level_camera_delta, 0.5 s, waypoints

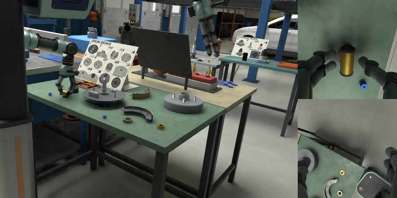R 216 85 925, 41 90 18, -12 25 -96, 126, tips 0 -75 146, 12 74 147, -12 74 147. L -414 459 1419, -6 99 -9, -58 -11 -81, 38, tips 0 28 146, 12 -27 147, -12 -27 147. Base. Camera 490, 3 31 95, 100 -8 0

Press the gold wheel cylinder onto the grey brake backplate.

R500500500 L500500500500500500482t500490500i500509500m500509500
